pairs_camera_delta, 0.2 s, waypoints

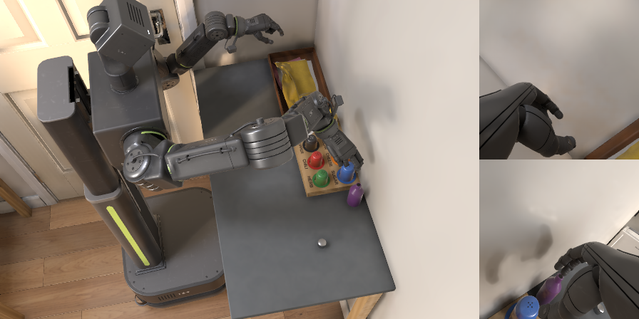R 307 -4 1341, 33 44 83, 55 63 -55, 52, tips 12 8 104, 20 72 105, 5 72 105, -8 34 55, -18 33 50. L 115 -392 1540, 65 30 70, -74 46 49, 17, tips 12 -19 105, 13 -61 106, 5 -36 62, -8 -34 55, -18 -33 50. Base. Camera 1311, -6 -52 -85

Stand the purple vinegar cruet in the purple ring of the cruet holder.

R: position x=+15 y=+38 z=-16 rotation rx=-0.4 ry=-0.4 rz=-0.3 grip=+1 thumb thumb_x=+0 thumb_y=+0 thumb_z=+0 index index_x=+0 index_y=+0 index_z=+0 middle middle_x=+0 middle_y=+1 middle_z=+0 ring ring_x=+0 ring_y=+0 ring_z=-1 little little_x=+0 little_y=+0 little_z=+0 | L: position x=+0 y=-1 z=+1 rotation rx=+0.1 ry=-0.1 rz=-0.1 grip=-1 thumb thumb_x=+0 thumb_y=+0 thumb_z=+0 index index_x=+0 index_y=-1 index_z=+1 middle middle_x=+0 middle_y=+0 middle_z=-1 ring ring_x=+0 ring_y=+0 ring_z=-1 little little_x=+0 little_y=+0 little_z=-1 | base forward=+0 left=+1 turn_left=+0.0
